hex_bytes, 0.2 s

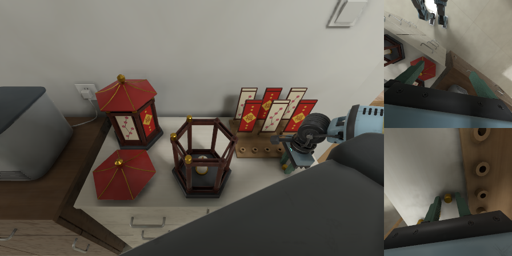R 357 562 346, 0 100 0, 1 0 100, 35. L -299 207 49, 0 100 0, -92 0 -39, 110. Base. Head -23 46. Camera 578, 0 72 70, 100 0 0

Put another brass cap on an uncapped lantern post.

7FF8017F7800800800FFF800800800800800800000800800800800800
